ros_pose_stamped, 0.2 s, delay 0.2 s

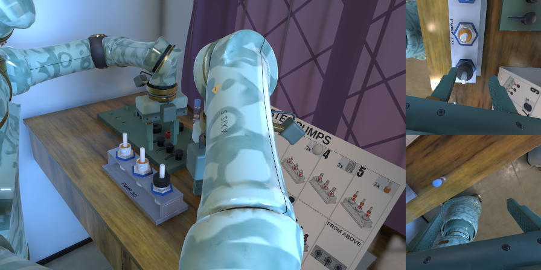R 441 -233 283, 0 0 -100, 0 -100 0, 110. L 476 136 177, 1 -1 -100, 99 13 1, 54. Base. Camera 259 -546 614, 37 78 -50, 92 -39 8
right_pose: {position: {x: 0.4413, y: -0.2333, z: 0.2832}, orientation: {x: -1.000, y: 0.000, z: 0.001, w: 0.000}}
right_gripper: {position: 0.1100}
left_pose: {position: {x: 0.4763, y: 0.1363, z: 0.1769}, orientation: {x: 0.660, y: 0.751, z: 0.000, w: 0.009}}
left_gripper: {position: 0.0536}
base: {forward: 0.0000, left: 0.0000, turn_left: 0.000}

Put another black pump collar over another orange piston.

right_pose: {position: {x: 0.4414, y: -0.2333, z: 0.2831}, orientation: {x: -1.000, y: 0.000, z: 0.001, w: 0.000}}
left_pose: {position: {x: 0.4929, y: 0.2036, z: 0.1714}, orientation: {x: 0.379, y: 0.925, z: -0.001, w: 0.005}}
base: {forward: 0.0000, left: -0.0002, turn_left: 0.000}
